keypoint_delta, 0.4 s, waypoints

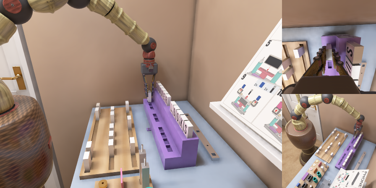R 41 387 970, 0 100 0, 99 0 13, 17. Base. Camera 1303, -1 38 93, 100 2 0

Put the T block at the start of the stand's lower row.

R501506500504500500494500499 B500500500
